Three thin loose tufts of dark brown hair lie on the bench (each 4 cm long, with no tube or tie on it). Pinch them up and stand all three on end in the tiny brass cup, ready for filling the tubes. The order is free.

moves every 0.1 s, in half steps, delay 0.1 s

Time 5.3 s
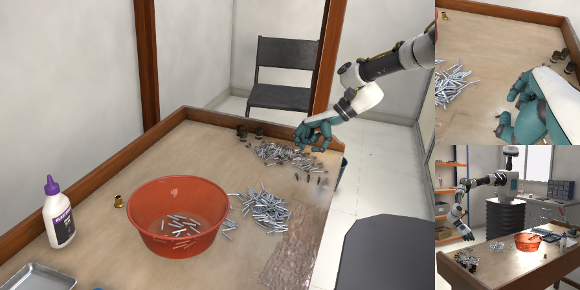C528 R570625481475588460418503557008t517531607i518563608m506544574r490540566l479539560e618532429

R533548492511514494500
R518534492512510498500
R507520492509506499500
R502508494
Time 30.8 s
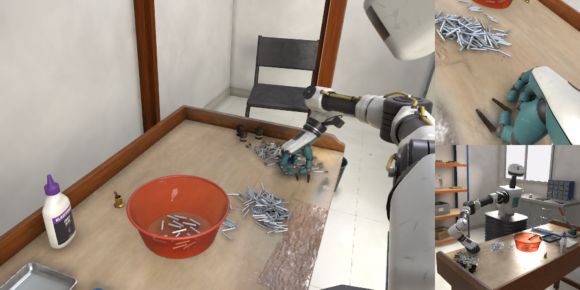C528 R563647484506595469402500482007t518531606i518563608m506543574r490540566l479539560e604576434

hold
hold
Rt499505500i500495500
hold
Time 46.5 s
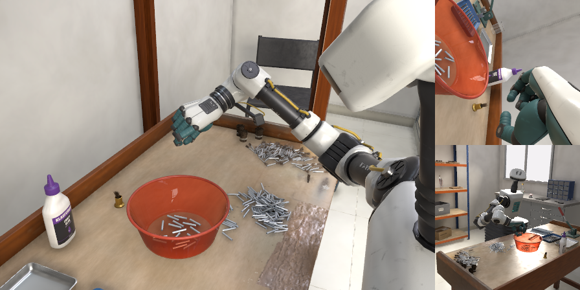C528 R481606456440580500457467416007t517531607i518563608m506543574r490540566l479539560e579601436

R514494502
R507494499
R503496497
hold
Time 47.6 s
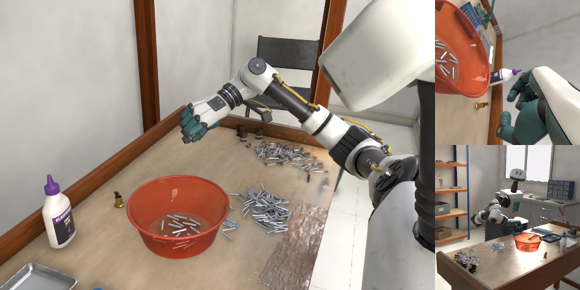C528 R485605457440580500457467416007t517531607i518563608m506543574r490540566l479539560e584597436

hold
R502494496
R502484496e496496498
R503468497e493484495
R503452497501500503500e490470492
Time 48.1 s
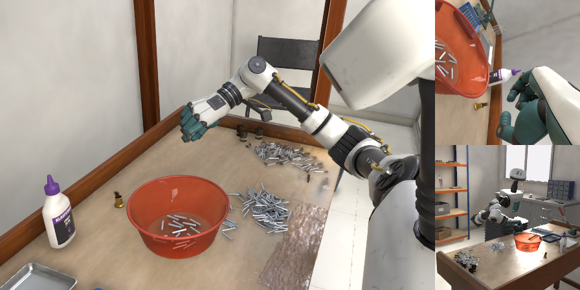C528 R485603457440580500457467416007t517531607i518563608m506543574r490540566l479539560e583597436

R503444497e487464490
R503438497e482462491
R502446496e480466490
R500456496e484468491
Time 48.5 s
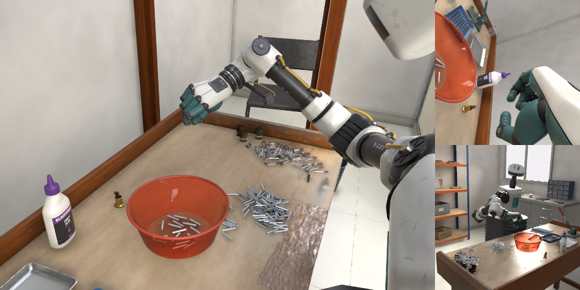C528 R485591457439579500457467416007t517531607i518563608m506543574r490540566l479539560e581589435

R499460497e487468490
R501460498e487466490
R501458498e487464490
R502460496e487464490
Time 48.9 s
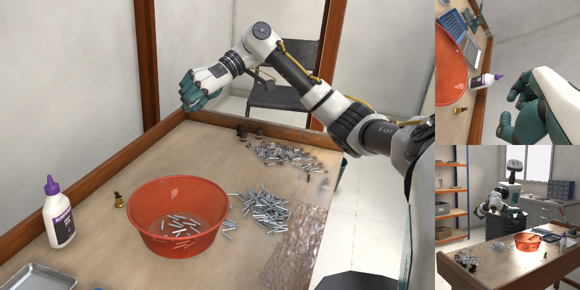C528 R485583457439579500457467416007t517531607i518563608m506543574r490540566l479539560e579582433

R502460496501500498500e487462490
R500466496e489464491
R499478497e491472490
R501494498
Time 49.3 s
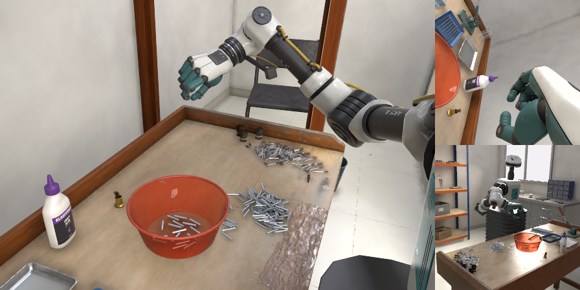C528 R485576457439579500457467416007t517531607i518563608m506543574r490540566l479539560e577574431

hold
hold
hold
R502492496500500500500
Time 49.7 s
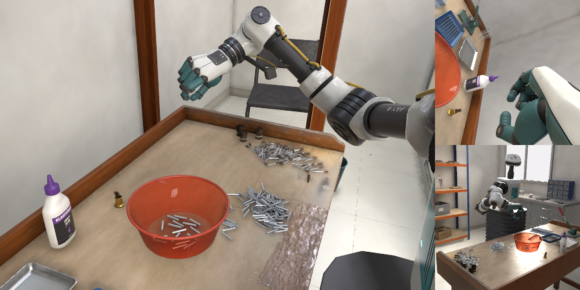C528 R485577458440580500457467416007t517531607i518563608m506543574r490540566l479539560e577573430

R506496496
R515502500498502499500
R530512506497504497500
R551524512496508494500
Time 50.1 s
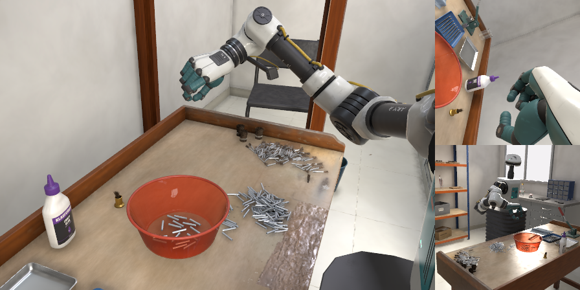C528 R486578458440580500456467416007t517531607i518563608m506543574r490540566l479539560e578572431

R573536517493512491500
R590546522489516489500
R596550524486520488500
R583544519486520486500
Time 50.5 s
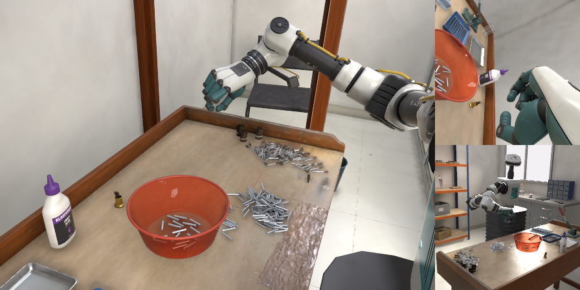C528 R502587463446584500446465423007t517531607i518563608m506543574r490540566l479539560e596565432

R567536515488518487500
R559534513489516489500
R561534514488516487500
R566536514483516482500
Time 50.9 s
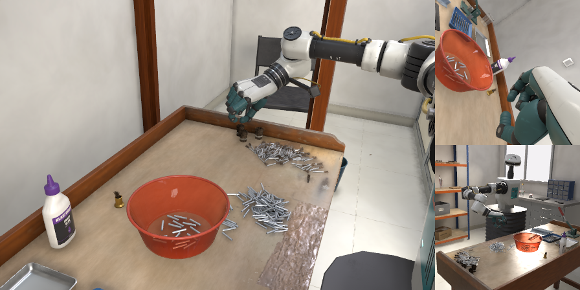C528 R516596467453588499434464434007t517531607i518563608m506543574r490540566l479539560e609546433

R565538516480516481500e481450503
R572544519476520479500
R582552521472524473500
R591558520469530470500
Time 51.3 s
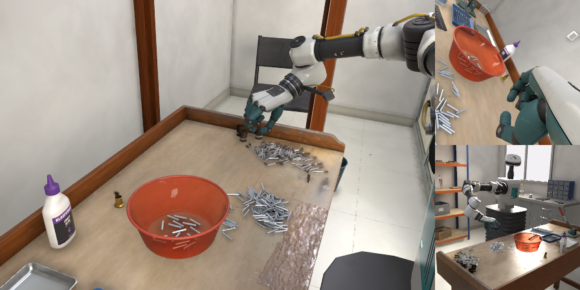C528 R531606472466594490421466450007t517531607i518563608m506543574r490540566l479539560e606534433

R594562519470534468500
R592562518474538468500
R588562517478540469500
R582562516482542469500
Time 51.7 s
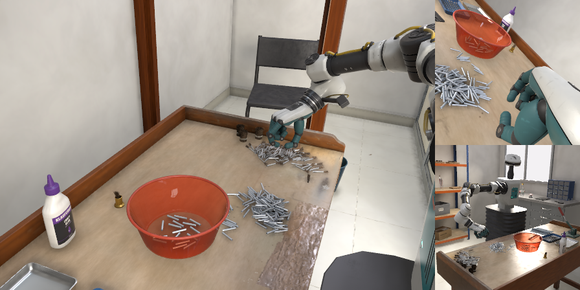C528 R550620477483596477405478478007t517531607i518563608m506543574r490540566l479539560e607539434

R579564513486544471500
R572556510491540475500
R562548508492532482500
R548538504496522488500
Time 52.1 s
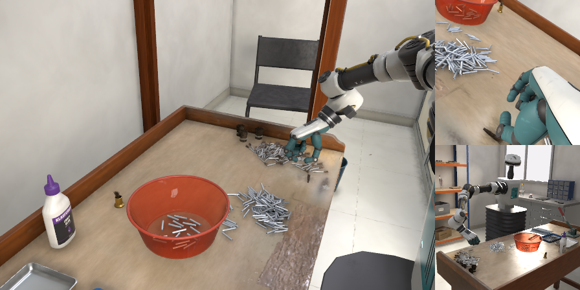C528 R566634480493595470400496509007t517531607i518563608m506543574r490540566l479539560e608542433

R532528500499510493500
R520516499
R510508496
hold
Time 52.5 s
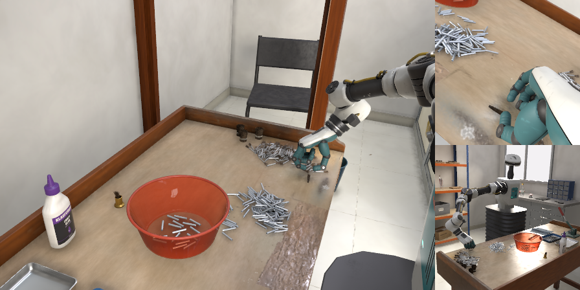C528 R572640482495595469401500516007t517531607i518563608m506543574r490540566l479539560e613551431

hold
hold
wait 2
R501492492
R501490492
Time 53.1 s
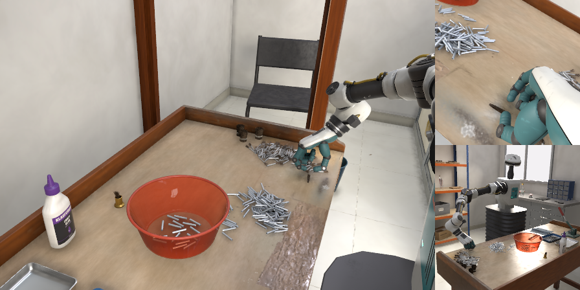C528 R572641482496595469401500515007t517531607i518563608m506543574r490540566l479539560e613552431

hold
hold
R500494494
hold
R500498494
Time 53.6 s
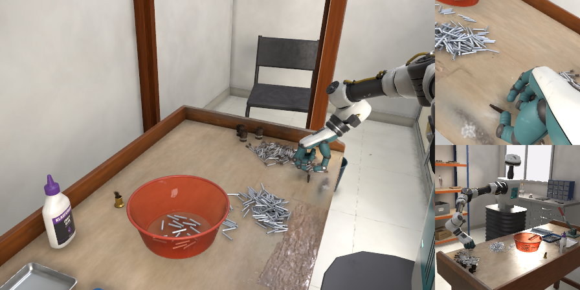C528 R572640482496595469401500515007t517531607i518563608m506543574r490540566l479539560e613551431

R502504496
R502514496
R502520496
R500520494
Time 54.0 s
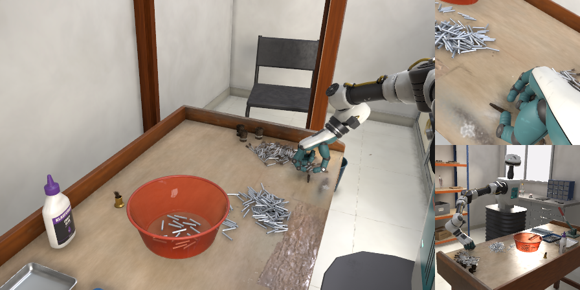C528 R572642482495595469401500515007t517531607i518563608m506543574r490540566l479539560e614555430

R500516494
R500508494
hold
hold
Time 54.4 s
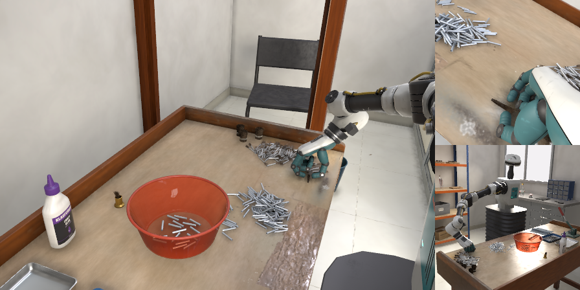C528 R572647482495595469401500515007t517531606i518563608m506543574r490540566l479539560e614561428

Rt500504500i500496500
Rt500505500i500495500
hold
Ri501495500
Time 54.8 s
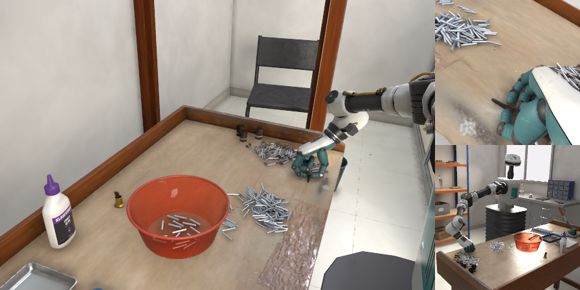C528 R572647482496595469401500515002t517535606i518559608m506543574r490540566l479539560e614561428

Ri501495500
Rt500501500i501495500
Rt500496500i500495500
Rt500500499i500499499
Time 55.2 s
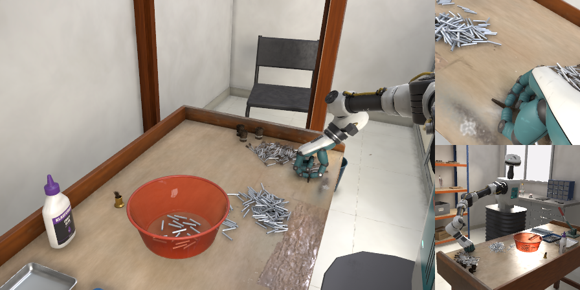C528 R572647482496595469401500515000t517537606i519554608m506543574r490540566l479539560e614561428

Rt500503499i500497498m500500497r500500497l500500498
R502496496l501500497
Rm500500497r500500497
R500492494m500500497r500500497l501501497
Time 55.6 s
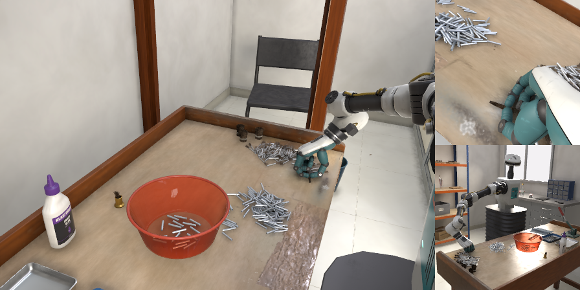C528 R572647482496595469401500515000t518537606i519552607m507543571r490540563l479539557e614562428

R500486494m500500497r500500497
R500480496i500499500m500500497r500501498
R502476496l500500499
R502472494
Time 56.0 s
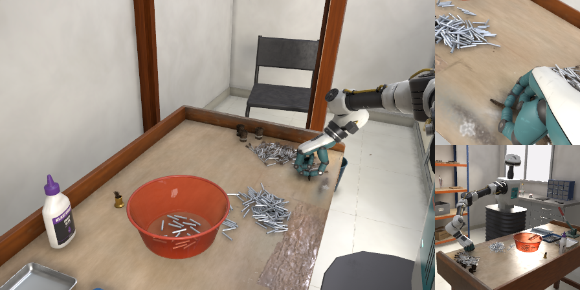C528 R572645482496595469401500515000t517537606i519552607m507544568r490540560l479540555e614559429

R502472494i500498499
R500476494
R500482494
R500486494
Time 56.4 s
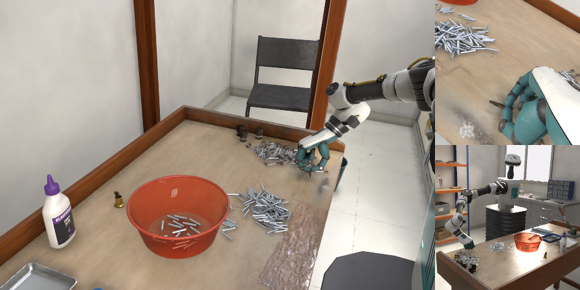C528 R572641482496595469401500515000t517537606i519552607m507544567r490541560l479540554e614553430

R500490494
hold
hold
R495484491499496502500
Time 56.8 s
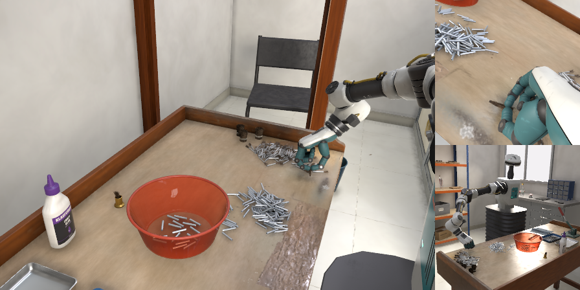C528 R572640482496595469401500515000t517537606i519552607m507544567r490541560l479540554e613552431

R485472489500492504500
R464454487501478507500
R443440481504466510500
R422428475508454516500
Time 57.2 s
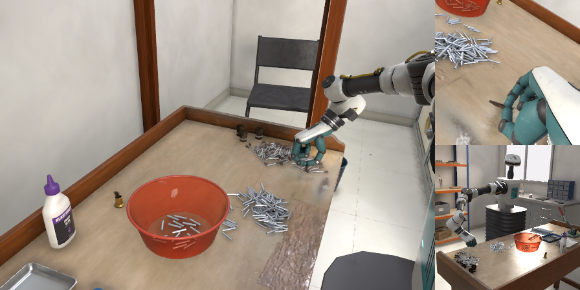C528 R566635481495595469400497504000t517537606i519552607m507544567r490541560l479540554e612550431

R411422470512448518500
R401420468516444519500
R396422464520446521500
R390422462522448520500
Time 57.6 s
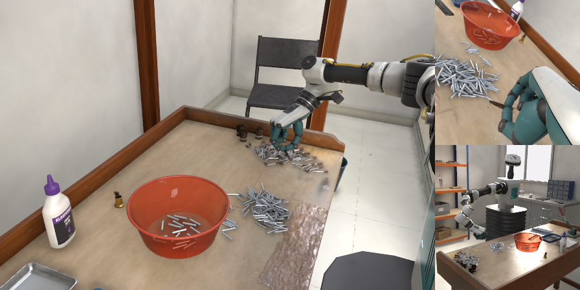C528 R547620476494597476407486467000t517537606i519552607m507544567r490541560l479540554e610554432

R388422461524450521500
R387424460524456521500t501503499i501497498
R386426462526462521500m500501499r499501499l500501499
R390430464524470521500
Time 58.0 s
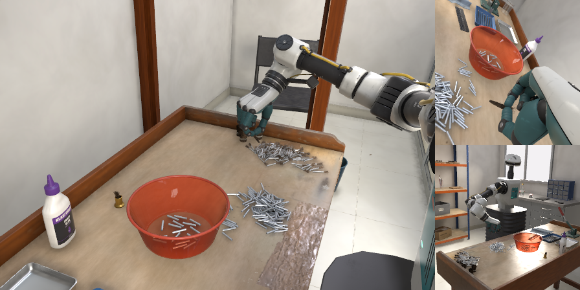C528 R523605469486598490426482435000t518537606i519552607m507544567r490541560l479540554e599566432

R390430462521476522500t500502499i500498499
R396436464520484521500
R403440467517488522500m500499501r500500501l501499501
R414448472512492522500
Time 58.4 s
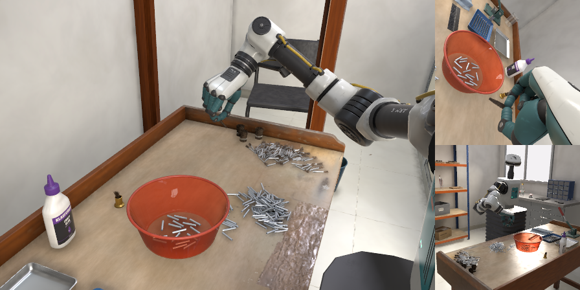C528 R500591463472596501440484421000t518537606i519552607m507544566r490542559l478541554e581573431

R427456477506496522500
R448468483503500519500
R464476487501500513500
R480484492501500509500
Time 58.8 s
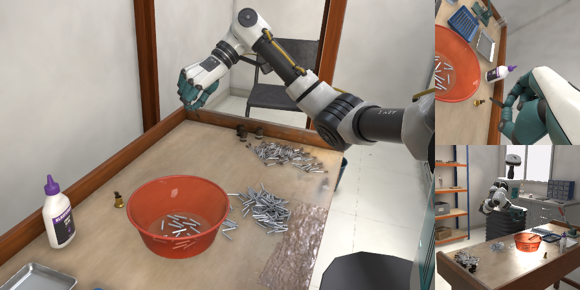C528 R485584459459591505445479419000t518537606i519552607m507543567r490541560l479540554e569575428

R490490494
R497494497
hold
hold
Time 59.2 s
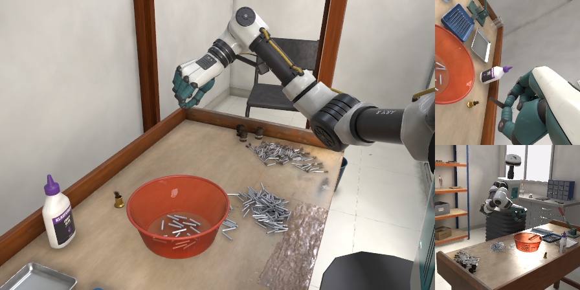C528 R483582458456590505446478419000t518537606i519552607m507543567r490541560l479540554e567575428

R502496496
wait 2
R503498499
hold
R501498498
hold
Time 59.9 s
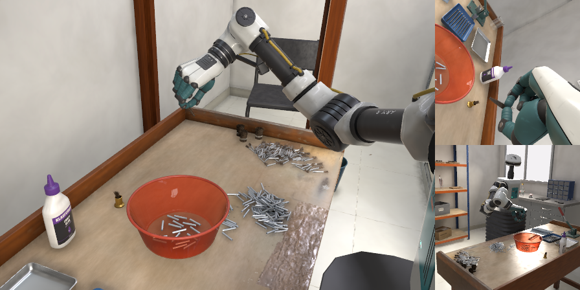C528 R483583459456590505446478419000t518537606i519552607m507543567r490541560l479540554e567575428

hold
R502498496
R502508496e502510501
R501524498e503524503
R501540498e502540505
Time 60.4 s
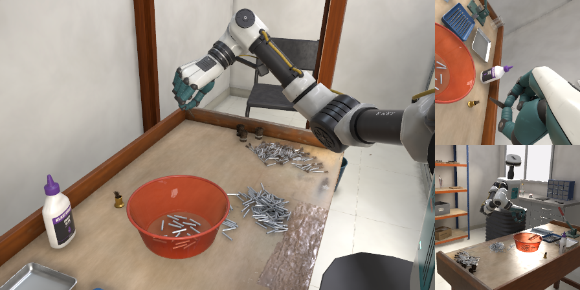C528 R483584458456590505446478419000t518537606i519552607m507543567r490541560l479540554e567576428

R501550498e506548507
R502552496e508550507
R502546496500500500500e505546509
R502538496e505544509
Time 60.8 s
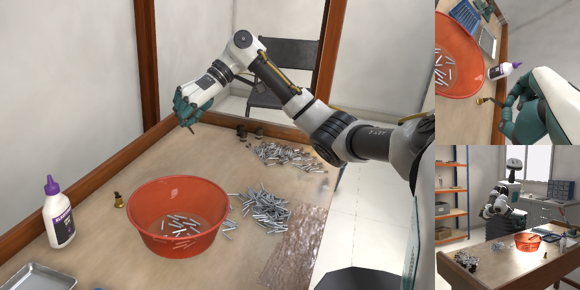C528 R483596459457590505446478419000t518537606i519552607m507543567r490541560l479540554e569586429

R502536496e504542510
R501536498e504542510
R501536498e506542511
R502538496e508542512
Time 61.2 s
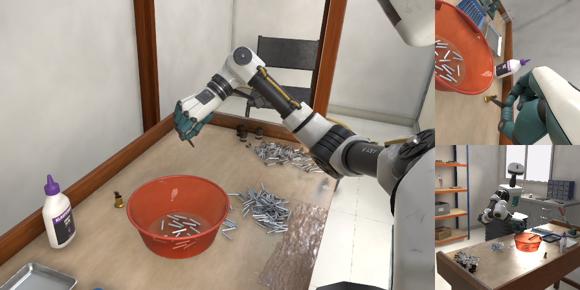C528 R483605459457590505446478419000t518537606i519552607m507543567r490541560l479540554e570595431

R503534497e510540513
R503524497e507536514
Re505522513
R502494496501500503500e502508505
